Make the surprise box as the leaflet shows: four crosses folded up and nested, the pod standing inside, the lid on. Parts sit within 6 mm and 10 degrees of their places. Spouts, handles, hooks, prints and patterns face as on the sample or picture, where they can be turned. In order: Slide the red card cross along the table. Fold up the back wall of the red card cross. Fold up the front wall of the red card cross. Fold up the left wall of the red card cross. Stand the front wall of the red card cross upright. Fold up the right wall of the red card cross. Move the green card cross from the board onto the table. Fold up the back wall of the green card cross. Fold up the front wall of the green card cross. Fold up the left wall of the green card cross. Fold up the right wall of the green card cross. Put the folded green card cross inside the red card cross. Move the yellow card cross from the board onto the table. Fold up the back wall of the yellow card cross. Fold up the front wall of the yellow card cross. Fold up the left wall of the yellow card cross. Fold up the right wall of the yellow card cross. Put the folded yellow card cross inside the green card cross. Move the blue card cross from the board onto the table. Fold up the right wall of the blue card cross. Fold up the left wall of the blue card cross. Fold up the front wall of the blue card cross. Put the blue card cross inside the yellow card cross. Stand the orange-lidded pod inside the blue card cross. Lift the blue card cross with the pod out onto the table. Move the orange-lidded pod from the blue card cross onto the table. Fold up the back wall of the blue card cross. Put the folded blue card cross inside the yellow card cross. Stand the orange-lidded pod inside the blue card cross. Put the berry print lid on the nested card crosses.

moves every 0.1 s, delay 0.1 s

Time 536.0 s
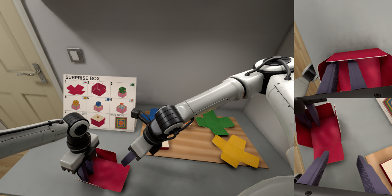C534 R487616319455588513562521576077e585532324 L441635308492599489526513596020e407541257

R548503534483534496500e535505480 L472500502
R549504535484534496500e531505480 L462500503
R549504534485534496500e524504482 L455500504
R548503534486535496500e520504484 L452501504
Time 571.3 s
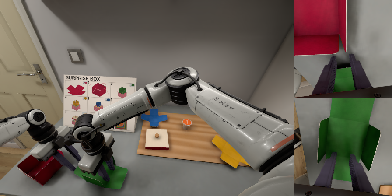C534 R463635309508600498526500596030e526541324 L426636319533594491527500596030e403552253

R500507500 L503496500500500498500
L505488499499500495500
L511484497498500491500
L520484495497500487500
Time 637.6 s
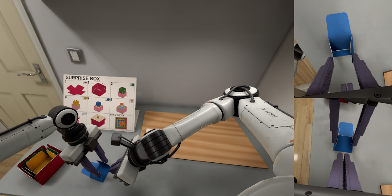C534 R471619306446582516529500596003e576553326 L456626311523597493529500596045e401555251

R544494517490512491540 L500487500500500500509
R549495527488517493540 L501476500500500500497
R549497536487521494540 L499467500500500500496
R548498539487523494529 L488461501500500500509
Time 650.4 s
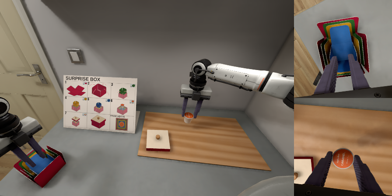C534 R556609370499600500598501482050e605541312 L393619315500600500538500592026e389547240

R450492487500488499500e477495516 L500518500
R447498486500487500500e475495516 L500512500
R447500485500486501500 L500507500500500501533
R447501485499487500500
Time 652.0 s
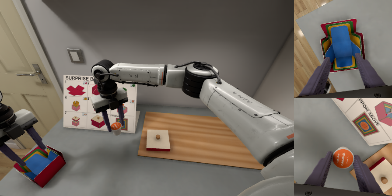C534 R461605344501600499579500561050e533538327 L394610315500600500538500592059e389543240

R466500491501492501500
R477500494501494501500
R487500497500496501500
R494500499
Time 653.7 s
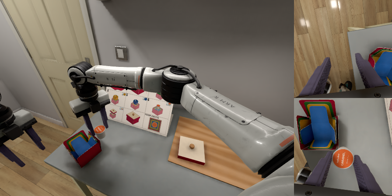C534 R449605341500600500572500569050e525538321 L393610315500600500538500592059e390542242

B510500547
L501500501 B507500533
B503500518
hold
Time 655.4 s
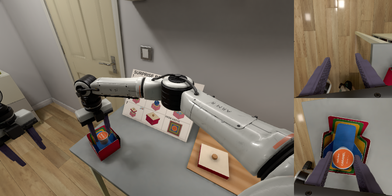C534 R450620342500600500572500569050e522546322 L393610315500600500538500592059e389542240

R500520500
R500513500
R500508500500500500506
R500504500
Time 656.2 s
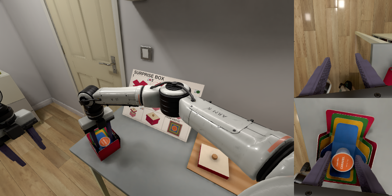C534 R450627342500600500572500569056e521549321 L393610315500600500538500592059e389542240

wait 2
R500491500
R500482500
R500479500
R500482500500500500540
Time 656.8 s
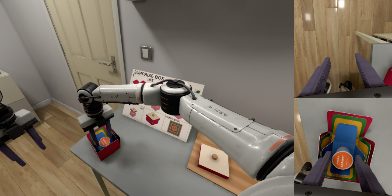C534 R450622342500600500572500569056e522546322 L393610315500600500538500592059e389542240

R500489500500500500540
R500496500500500500540
R500500500500500500540
R500500500500500500540
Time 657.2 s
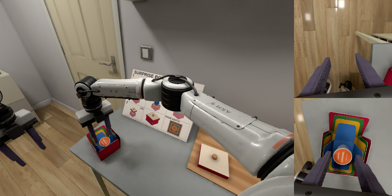C534 R450618342500600500572500569056e522545322 L393610315500600500538500592059e389542240

R500500500500500500540
R500500500500500500532
hold
hold
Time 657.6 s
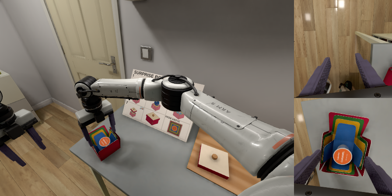C534 R450618342500600500572500569113e522545322 L393610315500600500538500592059e389542240

hold
R500501500
R501508501
R502515503500501500500
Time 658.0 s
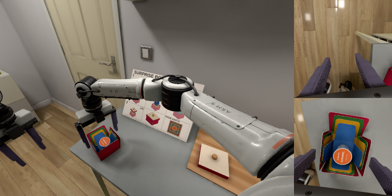C534 R450619342500600500572500569128e522545322 L393610315500600500538500592059e389542240

R501514502
R500510501
R500505500
hold
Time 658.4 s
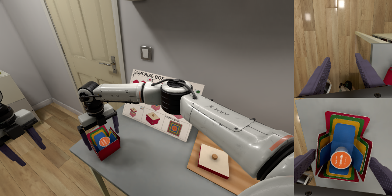C534 R450624343500600500573500568128e522548322 L393610315500600500538500592059e389542240

hold
R500500500500500500460
R500500500500500500460
R500500500500500500460
hold
R500500500500500500472
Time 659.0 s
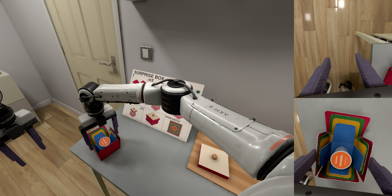C534 R450624343500600500573500568098e522548322 L393610315500600500538500592059e389542240

hold
R500500500500500500497
hold
R500500500500500500521
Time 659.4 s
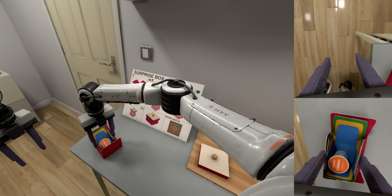C534 R450624343500600500573500568081e522548322 L393610315500600500538500592059e389542240

hold
R500499500
hold
hold
hold
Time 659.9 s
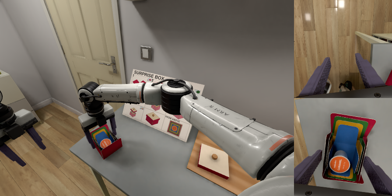C534 R450624343500600500573500568102e522548322 L393610315500600500538500592059e389542240

hold
hold
R500499500500500500507
hold
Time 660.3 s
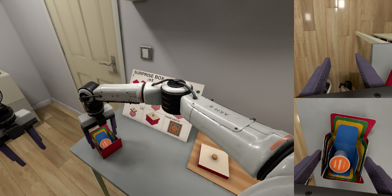C534 R450624343500600500573500568102e522548322 L393610315500600500538500592059e389542240

R500499500
R500499500
hold
hold
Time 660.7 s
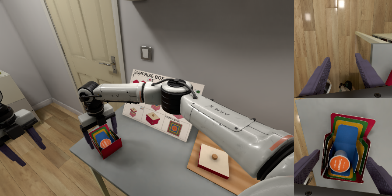C534 R450623343500600500573500568109e522547322 L393610315500600500538500592059e389542240

R500500500500500500519
hold
R500499500
hold
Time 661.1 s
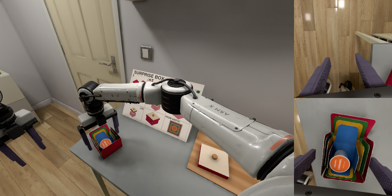C534 R450623343500600500573500568128e522547322 L393610315500600500538500592059e389542240

R500498500
R500493500
R500486500
R500480500
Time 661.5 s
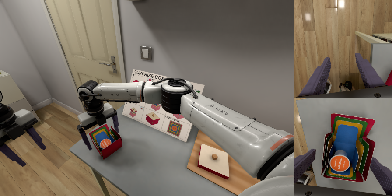C534 R450621343500600500573500568128e523546322 L393610315500600500538500592059e389542240

R500479500
R500487500
hold
hold
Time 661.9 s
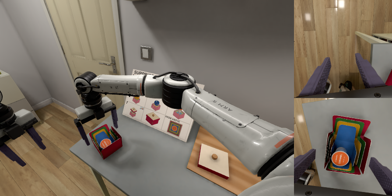C534 R450614343500600500573500568128e523543323 L393610315500600500538500592059e389542240

R500500500
hold
R500501500500500500460
R501502501500500500460
R502503501500501500460
R502505501
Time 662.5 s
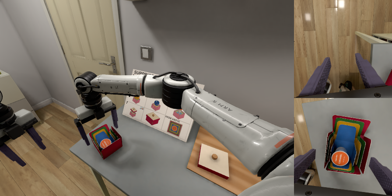C534 R450614343500600500573500568117e523543323 L393610315500600500538500592059e389542240

R502506502500502500460
R502505502500502500472
R502504501
R502503500
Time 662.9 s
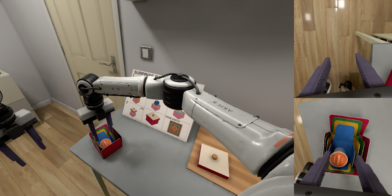C534 R451617344499600500575501566060e524544323 L393610315500600500538500592059e389542240

R501505500
R500511500
R499514500
R499511500
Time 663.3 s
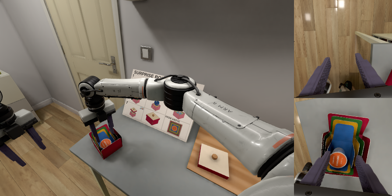C534 R452620344500600500575501566060e524546323 L393610315500600500538500592059e389542240

R500506500
R500504500
R501504500
R501505500
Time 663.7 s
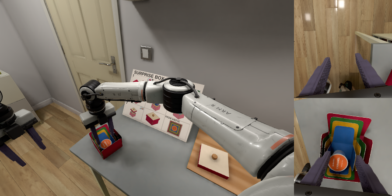C534 R451622344499600500575500566060e523547323 L393610315500600500538500592059e389542240

hold
hold
R500505500500500499482
hold
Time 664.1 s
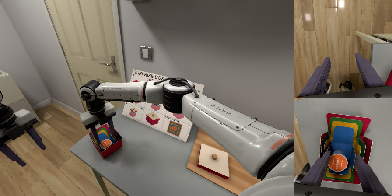C534 R452622344499600500575500566060e524547323 L393610315500600500538500592059e389542240

R500504499499500500500
hold
hold
R501504500
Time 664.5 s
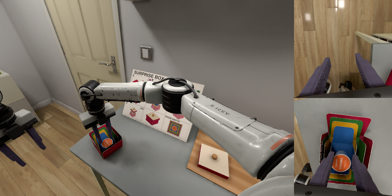C534 R451622344500600500575500566042e523547323 L393610315500600500538500592059e389542240

R501500500
R501493500
R501484500
R500475500
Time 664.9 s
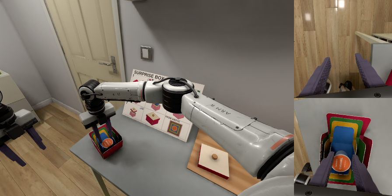C534 R452621343500600500575500566042e523546322 L393610315500600500538500592059e389542240

R500478500
R500490500
R500499500
hold
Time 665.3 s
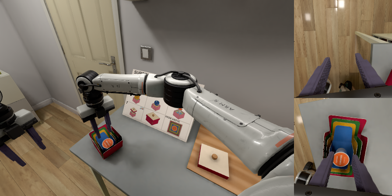C534 R452613344500600500575500566042e524542323 L393610315500600500538500592059e389542240

hold
R496503503503499503500
R492506506506499506500
R490512508508499507500
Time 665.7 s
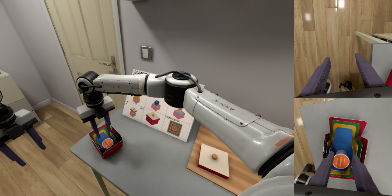C534 R450614345497600503575500567042e525543323 L393610315500600500538500592059e389542240

R489516509509499507500
R491518507505499505500
R495517504
R498514502
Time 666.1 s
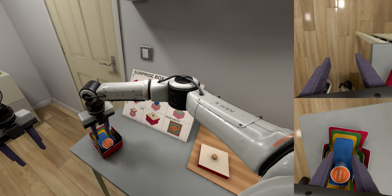C534 R446621348489599512574500568042e527546324 L393610315500600500538500592059e389542240

R499508501501500500533
R500503500
R500501500
hold
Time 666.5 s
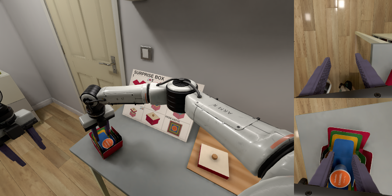C534 R446624348489599513574500568046e526548324 L393610315500600500538500592059e389542240

hold
hold
hold
hold
R503500496
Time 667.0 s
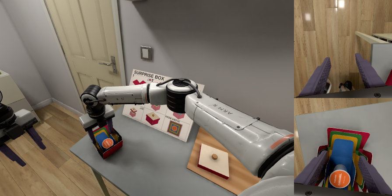C534 R446624348489599513574500568075e526548324 L393610315500600500538500592059e389542240

R507500492
R511499488
R513499486
R510500489
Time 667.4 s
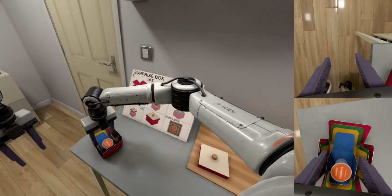C534 R450624343489598513574500568075e532547326 L393610315500600500538500592059e389542240

R506501493500500500500
R503503497
R501504499
R500503500
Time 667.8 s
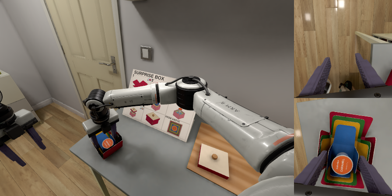C534 R452625342489598513574500568075e534547327 L393610315500600500538500592059e389542240

R500502500
hold
R500500499500500500497
hold
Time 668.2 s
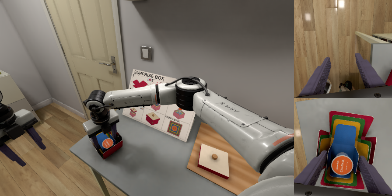C534 R452626341489598513574500568075e534548326 L393610315500600500538500592059e389542240

hold
hold
hold
R500500500500500500497
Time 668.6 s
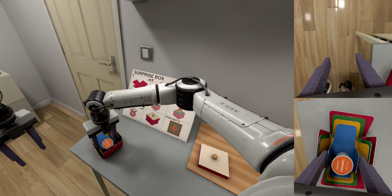C534 R452626341489598513574500568072e534548326 L393610315500600500538500592059e389542240

hold
R500500500500500500497
hold
R500500500500500500497
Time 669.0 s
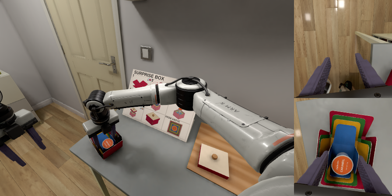C534 R452626341489598513574500568066e534548326 L393610315500600500538500592059e389542240

hold
R500500500500500500497
hold
R500500500500500500497
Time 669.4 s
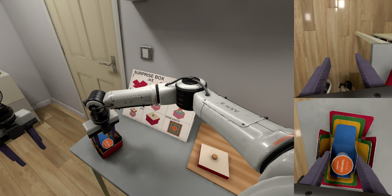C534 R452626341489598513574500568060e534548326 L393610315500600500538500592059e389542240

hold
R500500500500500500497
hold
R500500500500500500497
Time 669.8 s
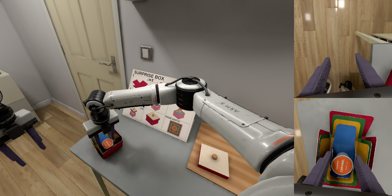C534 R452626341489598513574500568053e534548326 L393610315500600500538500592059e389542240

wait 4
R500497500
R500493500
R500486500
R500480501
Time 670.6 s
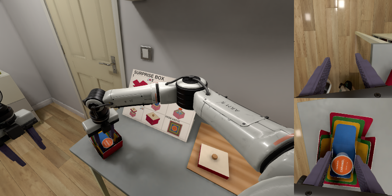C534 R452622341489598513574500568053e534546327 L393610315500600500538500592059e389542240

R499476501497500498500
R499474502495500496500
R498473503494500494500
R498475502493500493500
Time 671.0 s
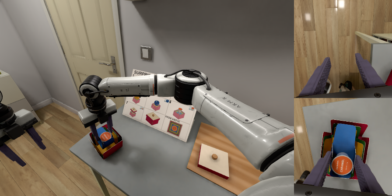C534 R452611342494600507574500567053e530541326 L393610315500600500538500592059e389542240

R497481501494500494500
R499489501496500496500
R500494501
R500498500
